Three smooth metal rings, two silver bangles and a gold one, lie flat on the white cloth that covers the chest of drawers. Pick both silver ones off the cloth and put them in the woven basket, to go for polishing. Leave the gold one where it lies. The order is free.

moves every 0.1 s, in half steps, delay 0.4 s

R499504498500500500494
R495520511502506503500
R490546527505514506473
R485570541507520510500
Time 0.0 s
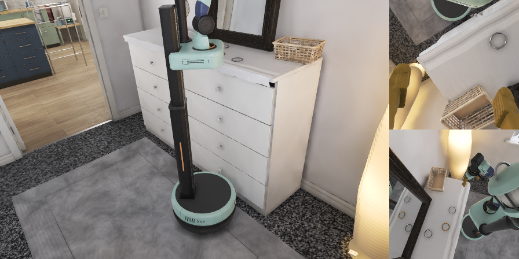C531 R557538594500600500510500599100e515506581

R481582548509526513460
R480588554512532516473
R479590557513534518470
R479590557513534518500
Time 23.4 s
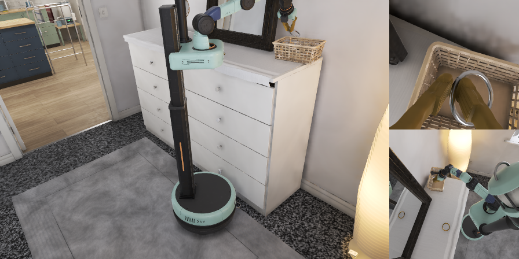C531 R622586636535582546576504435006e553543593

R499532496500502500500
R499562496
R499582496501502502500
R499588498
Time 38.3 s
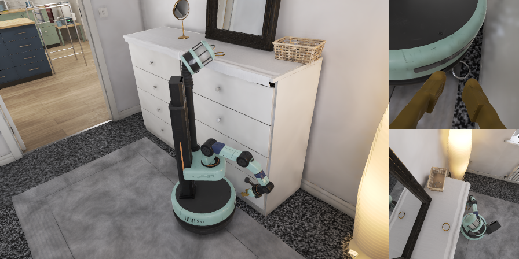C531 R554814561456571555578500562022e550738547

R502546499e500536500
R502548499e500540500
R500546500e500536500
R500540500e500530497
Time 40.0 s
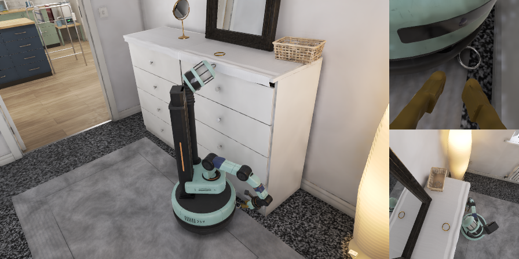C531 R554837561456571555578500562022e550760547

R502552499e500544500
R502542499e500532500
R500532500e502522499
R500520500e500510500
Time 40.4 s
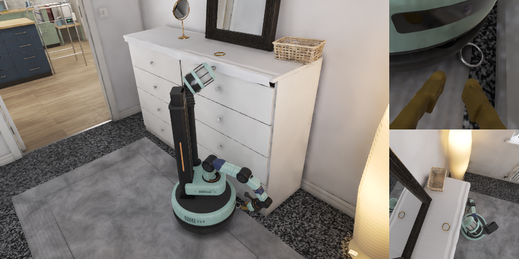C531 R554844561456571555578500562022e550768547

hold
hold
hold
hold
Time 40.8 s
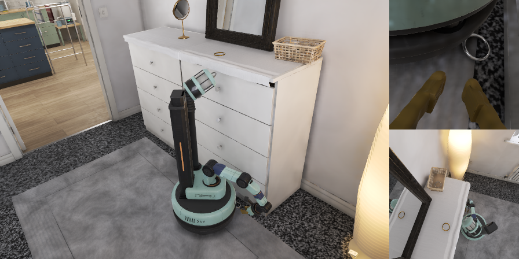C531 R554852561456571555578500562022e550775547

R500512520501504504478
R498518538503510510500
R498520548503518518500
R500518547502524523500
R499516543503526525500
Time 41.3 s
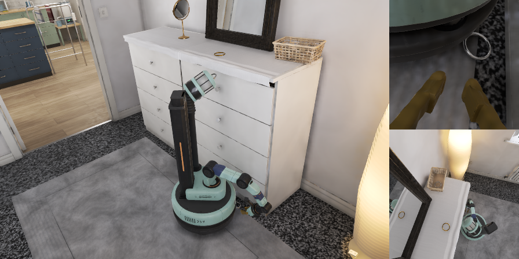C531 R554852561456571556579500562022e550775548

R500516537503526525500
R498516538503526525500
R497518540503526525500
R495522541503526525500
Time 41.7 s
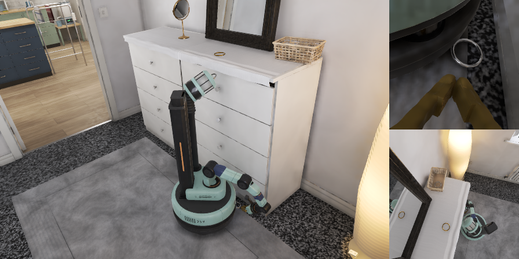C531 R553856571454563563585511551000e551782551

R494524544502524523500
R492524543502516516500
R490524537500508507500
R491522529
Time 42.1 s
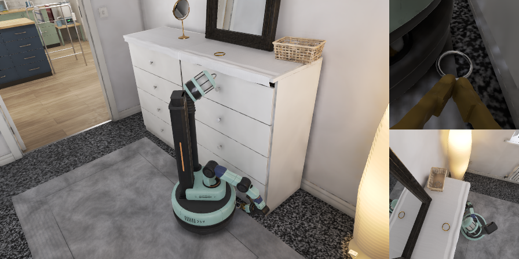C531 R552859580456553572590527535000e550790552

R492520523
R493516517
R497512512
R499508506
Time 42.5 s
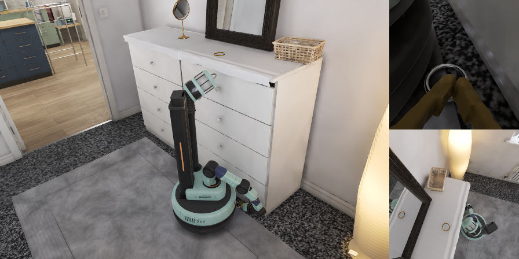C531 R550863589458548577590536526000e550793555

hold
hold
hold
R498504501
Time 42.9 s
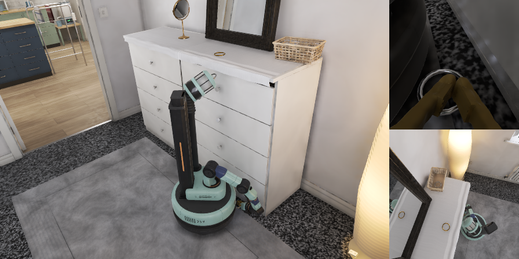C531 R549865592458548577590535526000e551794557

R496506505
R496508508
R496510505
R498512504
R500514503
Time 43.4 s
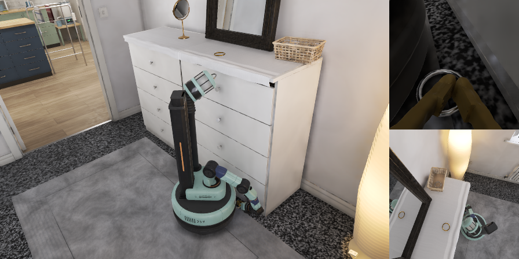C531 R549866592459549577590535526000e551793557

R501514502
R502512499
R502504499
hold
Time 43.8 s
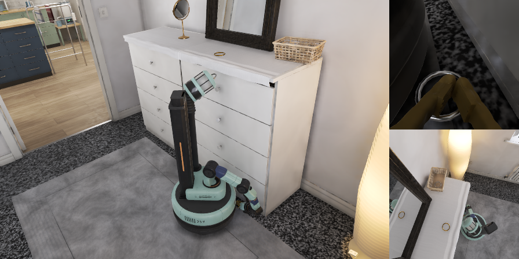C531 R548867594458548577590535526000e550795557

hold
hold
hold
hold
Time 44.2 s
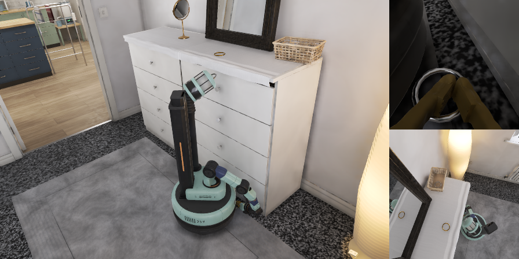C531 R548868594459548577590535526000e550796557

R500500500
R502498499
R509500489501504494500
R518504477501508487500
R525504470499510481500
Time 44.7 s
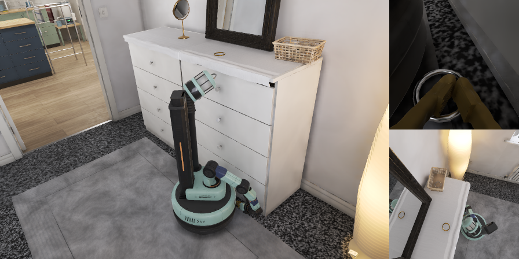C531 R548868594459549577590535526000e550795557

R528504467496510478500
R531506465496510478500
R531506465496510478500
R530506463494510477500
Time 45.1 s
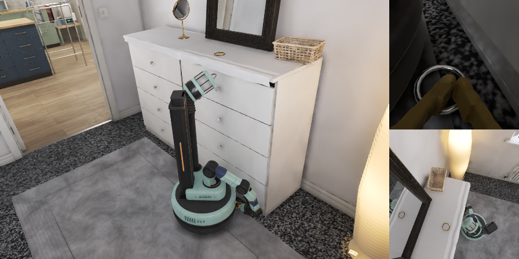C531 R551868590466552579594528522000e550793554

R530506463492510479500
R531504465493510480500
R532504469493508483500
R532504479493506487500
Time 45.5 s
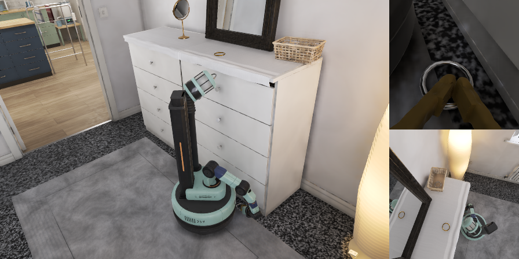C531 R557868582482558579598512514000e548790548

R530504490
R520504498
hold
hold
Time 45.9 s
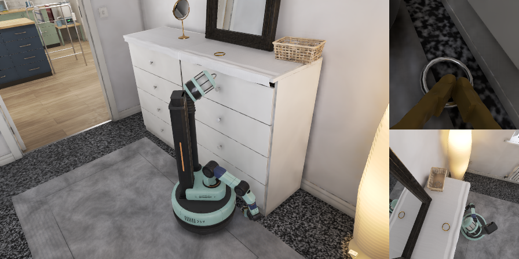C531 R563868576494564577600501508000e547787546

hold
R503504488493500497500
R504504475488500497500
R504502468484500499500
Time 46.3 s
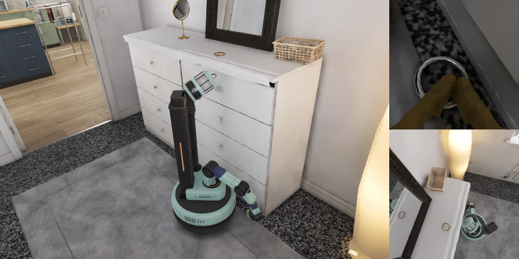C531 R566868576494564576600500507000e547789546

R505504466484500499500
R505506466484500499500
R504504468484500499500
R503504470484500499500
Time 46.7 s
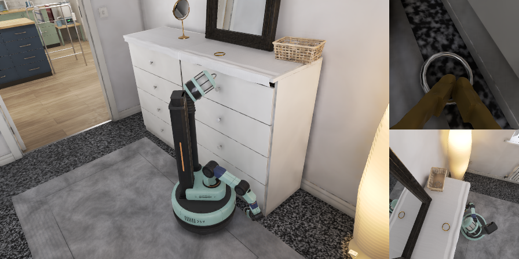C531 R566868572495570572600499507000e547785545

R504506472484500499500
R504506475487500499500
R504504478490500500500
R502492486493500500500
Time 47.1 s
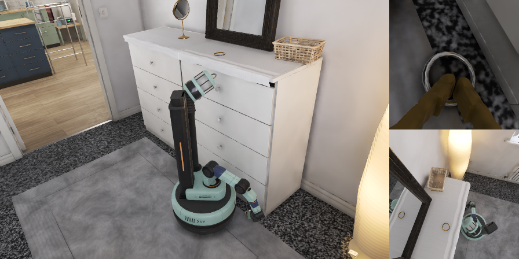C531 R567868565496577563600499507002e547782544

R499480496494496499519
R494476499490480497500
R490482500484464495500
R487492499480456492500
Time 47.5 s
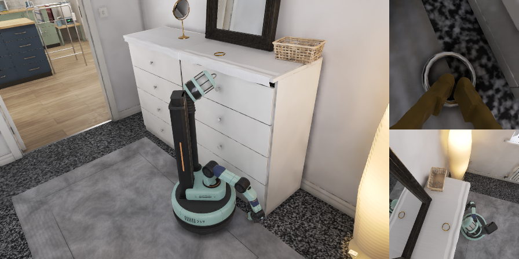C531 R568868561497582557600499507003e547778544

R484502499480456492500
R482506499480456492500
R482506499480456492500
R480506500483462493500
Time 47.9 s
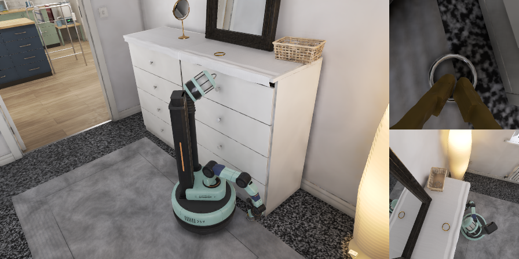C531 R566864560489588547596497528020e550770547

R481506501486472495500
R488504501492484499500
R496504501497494500500
hold
